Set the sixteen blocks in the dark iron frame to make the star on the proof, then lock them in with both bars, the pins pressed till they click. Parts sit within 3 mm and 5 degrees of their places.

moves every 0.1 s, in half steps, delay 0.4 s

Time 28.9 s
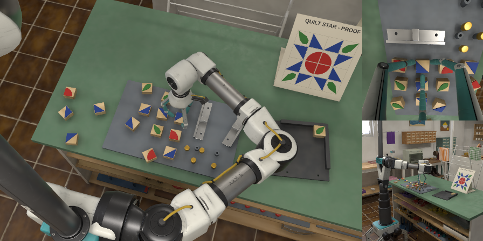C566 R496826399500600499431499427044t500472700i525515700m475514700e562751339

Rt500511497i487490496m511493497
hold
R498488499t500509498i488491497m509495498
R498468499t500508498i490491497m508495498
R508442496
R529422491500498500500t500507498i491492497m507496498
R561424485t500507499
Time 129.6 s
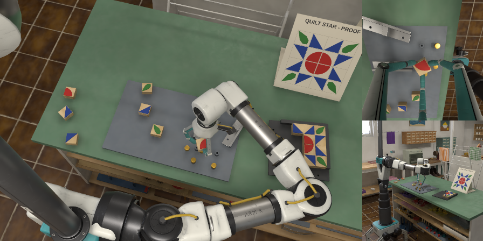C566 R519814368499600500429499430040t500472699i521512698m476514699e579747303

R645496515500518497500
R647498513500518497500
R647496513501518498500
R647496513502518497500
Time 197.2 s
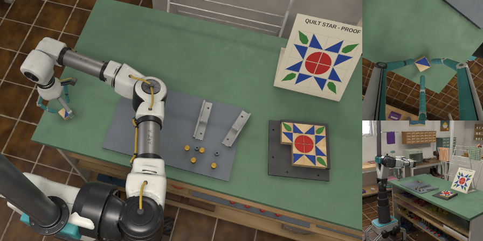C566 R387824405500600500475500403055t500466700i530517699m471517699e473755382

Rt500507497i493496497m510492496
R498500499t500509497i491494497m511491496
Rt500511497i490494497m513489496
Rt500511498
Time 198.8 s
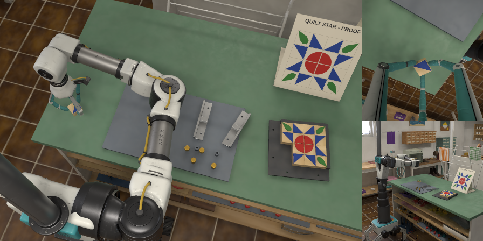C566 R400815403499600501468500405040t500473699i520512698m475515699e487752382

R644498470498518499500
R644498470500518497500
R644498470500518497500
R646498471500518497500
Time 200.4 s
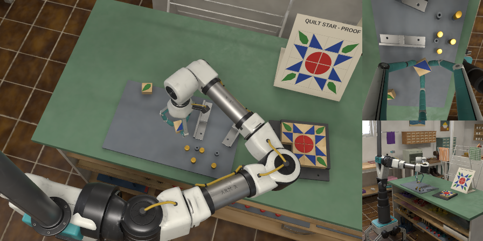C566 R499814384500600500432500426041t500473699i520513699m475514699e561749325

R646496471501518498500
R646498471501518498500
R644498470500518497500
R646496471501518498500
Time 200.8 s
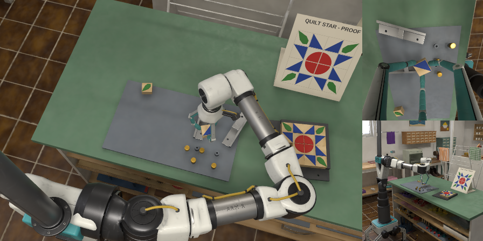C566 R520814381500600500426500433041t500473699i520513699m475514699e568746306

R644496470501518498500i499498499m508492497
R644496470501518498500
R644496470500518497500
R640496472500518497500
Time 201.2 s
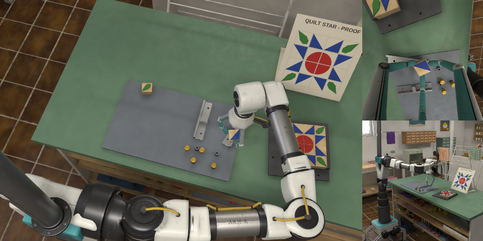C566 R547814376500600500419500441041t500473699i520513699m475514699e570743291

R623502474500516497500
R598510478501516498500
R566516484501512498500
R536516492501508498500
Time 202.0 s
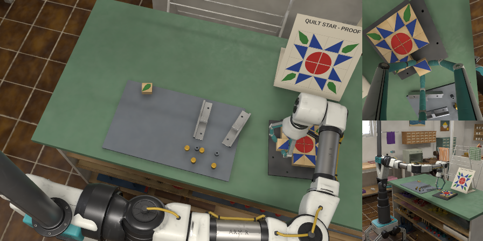C566 R587816368500600500410500457041t500473699i521512698m475514699e570740280

hold
hold
hold
hold
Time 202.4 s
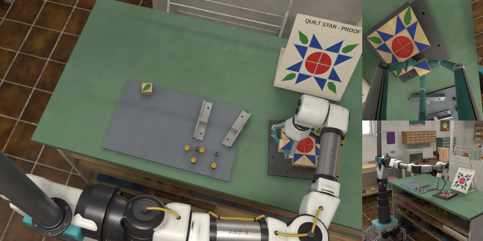C566 R589817368500600500409500458041t500473699i521512698m475514699e570740280

R496494499
hold
hold
R496496499
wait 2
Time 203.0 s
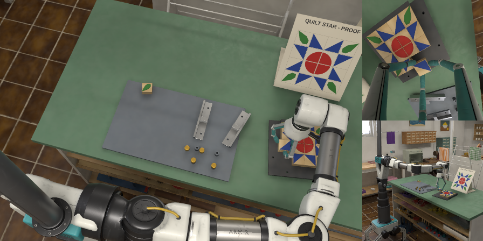C566 R589817368501600500409501458041t500473699i521512698m475514699e570740280

R497516500499500502500t500511498i494496499m512488496
R497536500499498502500t500512497i493496498m513487495
R497550500i493496498
R498548499
R498536499m512488496
R497524498t500508498i495497499m509491497
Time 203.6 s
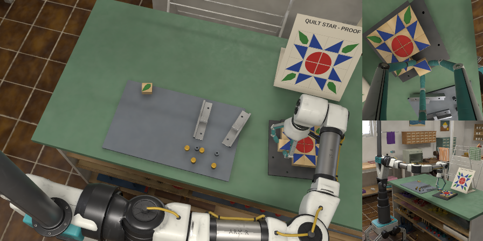C566 R588817369500600500409500458040t500473699i521512698m476514699e570740281

Rt500503499i498499499m503497499
R497504498t500499500i501500500m499500500
Rt500499500i501501500m499500500
Rt500498500i502501500m499501500
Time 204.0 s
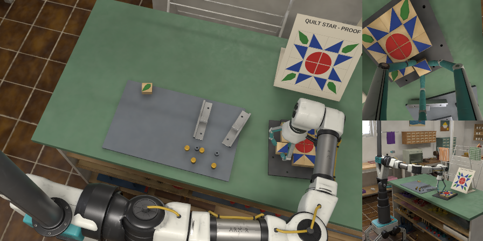C566 R588825369500600499410499457039t500473699i520512698m476514699e570742282

Rt500498500i502501500m498501500
Ri502501500
Ri502501500m499500500
R497496498501500498500i503502501m501500500
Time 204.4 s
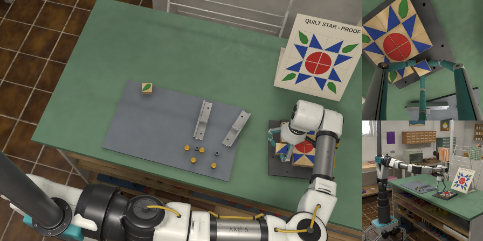C566 R588827369500600500410500457043t500471699i521512698m474515699e570742282

R494494498506502485500t500499500i503502501m501500500
R490492497514502471500i503501501
R486488495518502459500
R485488494520500455500t500502500i498499500m502499500
R486490495520494455500t500504500i496498500m504497500
R490492497520486460500t500504500
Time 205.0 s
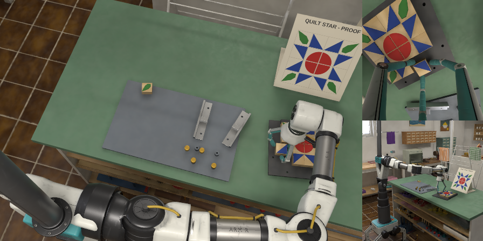C566 R588827369501600500409501458048t500469699i525515699m473516699e570742281

R500494497517476470500t500502500
R510496500510468483500t500506499i492496498m507496498
R522498501506474492500t500501500i498499500m502499500
R522498504t500505499i494496499m506496499
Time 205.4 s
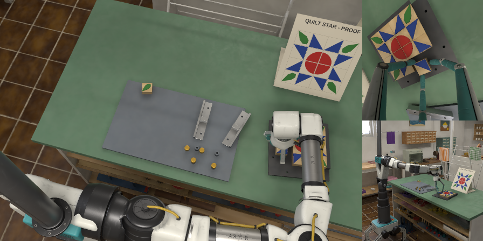C566 R588826369525596511413527459045t500471699i525514699m475515699e569738273

R516498505t500498501i504502501m497502501
R509498504
Ri503501501m496502501
hold
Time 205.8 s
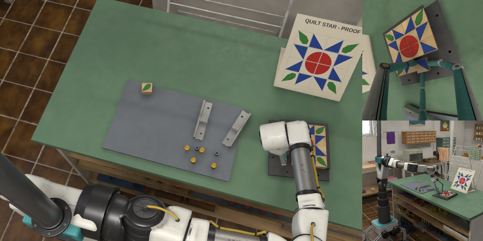C566 R590825369535591522424541450033t500476699i519512698m480511698e568735267

Ri500499500
Ri499498500m500499500
hold
hold
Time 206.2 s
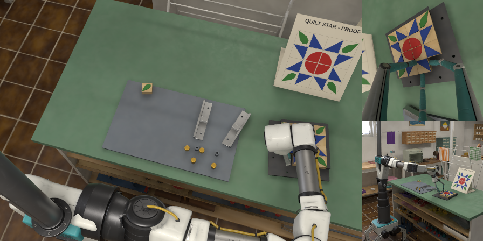C566 R593825370534591524425542448041t500474700i524514700m477514699e568735267

R489490492t500496500i502500499m497501500
R481480486t500497500i501500499m498501500
R477456488t500493500i505503499m494503500
R471434499499500502500
R447432521496500505500m497502500
R418446541494502508500
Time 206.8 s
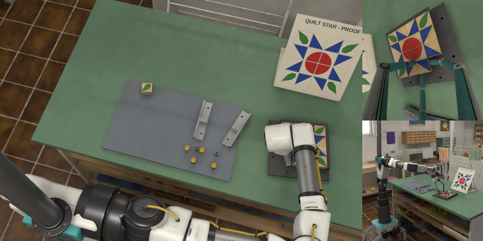C566 R593825370534591524425542448042t500473700i525514700m476514700e568735267

R391468557493502510500
R379482563493502510500
R374492564494502511500e513530594
R374496564494502511500
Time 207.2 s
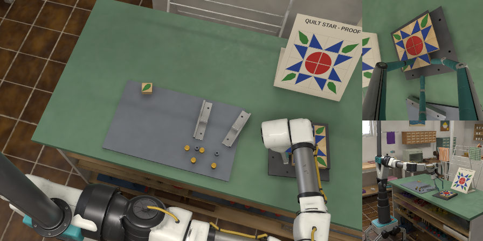C566 R587816370533591523425540448055t500466700i529517699m470517700e567734265

R374496564496502509500
R374496564493502510500
R374496564493502510500
R374496564493502510500
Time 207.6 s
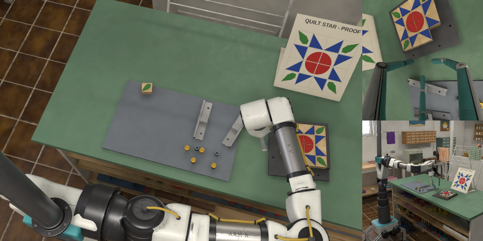C566 R567814380528594519422534448055t500466700i529517699m470517700e570739278

R374496564494502511500
R372496562494502511500e473520614
R375496562494502511500
R374496564493500510500
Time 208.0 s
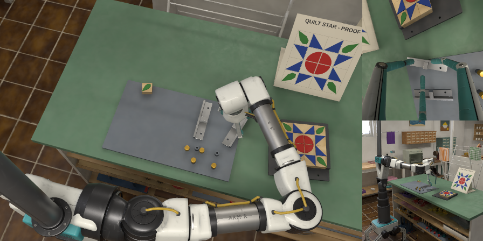C566 R550814389524596516420529448055t500466700i529517699m470517700e569744296

R375496562493502510500
R374496564494502511500
R374496564496502509500
R374496564496502509500
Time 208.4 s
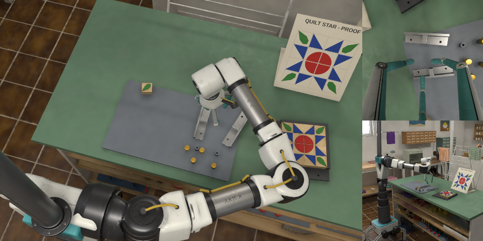C566 R526814400518598512417521448055t500466700i529517699m470517700e565748316

R375496562496500509500
R375498562494502511500
R375498562494502511500
R373498561493502510500
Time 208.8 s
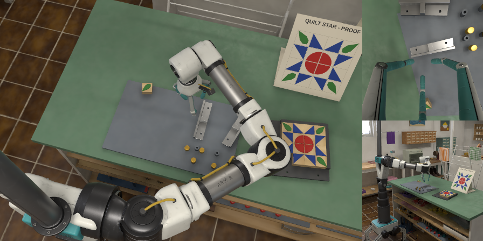C566 R506813410512599508416515448055t500466700i529517699m470517700e556751335

R376498560493502510500
R384498556496502509500
R403504548496502509500
R426508537497502508500
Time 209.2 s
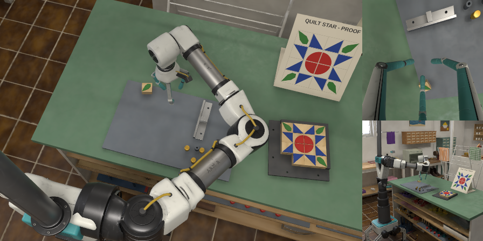C566 R488813419508600505415509448055t500466700i529517699m470517700e543753352

R453512523498500506500
R474512511
hold
hold
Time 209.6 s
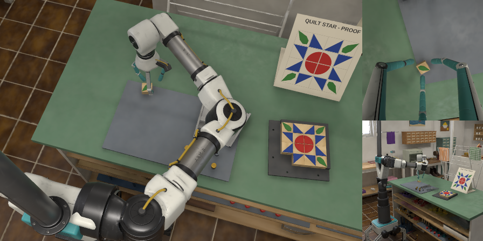C566 R467814429502600500414502449055t500466700i529517699m470517700e529754365

hold
hold
hold
hold
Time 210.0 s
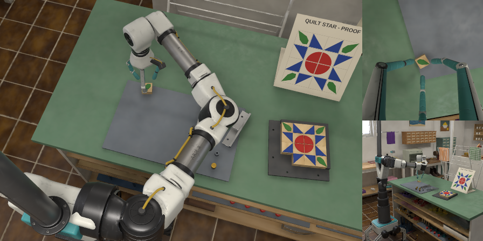C566 R463816431500600499414500449055t500466700i529517699m470517700e524756368

R500500497
hold
hold
R498498499
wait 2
R498516499
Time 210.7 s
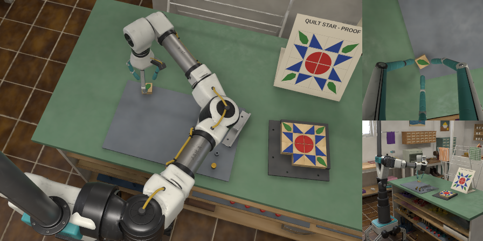C566 R463816431500600500414500449055t500466700i529517699m470517700e524756367

R500534500
R500552500
R500554500t500503500i498499501m503498500
R498546499t500509500i493497501m508496500
R497532498t500512500i490495500m510494500
R497518498t500504499i495498499m505497499
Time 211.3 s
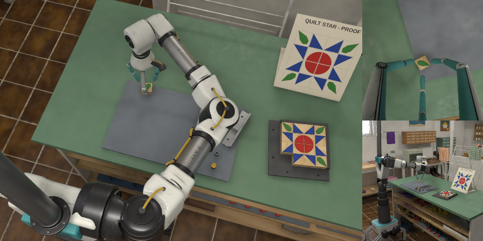C566 R463820431500600500414500449055t500466700i529517699m470517700e524757367

Rt500506498i493496498m509493497
Rt500508497i492495497m511490496
Rt500511497i490494497m513489496
R498500499t500512497i489494497m514488495
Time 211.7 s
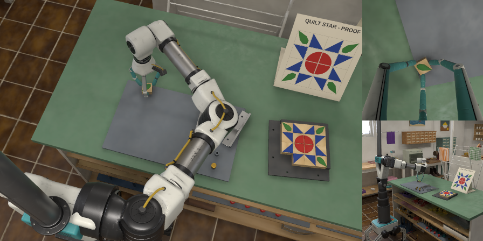C566 R463827432500600500414500449042t500473700i522513700m476516700e524760366

hold
R498488499t500510498i491495498m512488496
R498468499i492496498m511489497
R510442493t500509498i493496498m510489497
R529422481500502500500t500509498i494497498m510490497
R558424461
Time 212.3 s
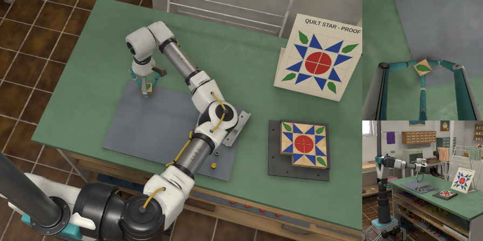C566 R463827431500600500414500449040t500473699i521512699m477515699e524761366

R587446442500502500500i495497499m509490497
R611470430500502500500t500508498
R621486423500504500500
R625494421
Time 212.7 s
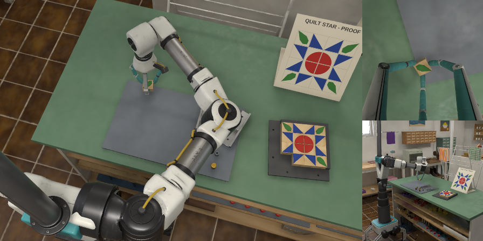C566 R466819430500600500414500449040t500473699i521513699m476515700e526758366

R625496421498504499500i496498499
R624496422m509490497
R624496422498502499500e577482388
R624498422498502499500
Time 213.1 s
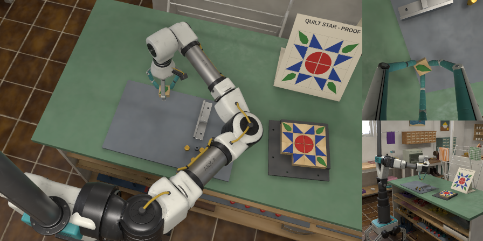C566 R484814420499600501413500451040t500473699i521513699m476514700e540755355

R625498421498504499500
R625498421
R625496421
R624496420498502499500
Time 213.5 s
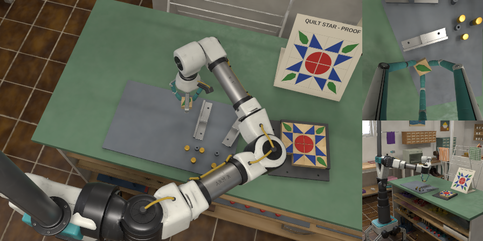C566 R505814407500600501412500452040t500473699i521513699m476514700e554754337

R625496421498504499500
R625496421
R625496421i497498500
R625496421500504500500
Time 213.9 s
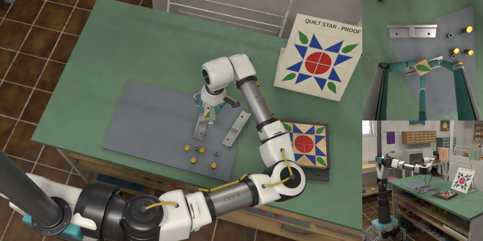C566 R526814395500600500412500453040t500473699i521513699m476514700e564751318

R625496421
R627496422501504498500
R625496421
R624496422500502497500
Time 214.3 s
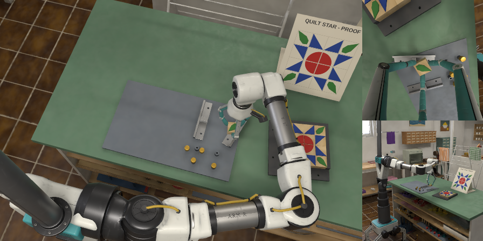C566 R546814382500600500411500455041t500473699i521513699m476514700e569747299

R620496425500502497500
R606502434500504497500
R585510446
R557516463
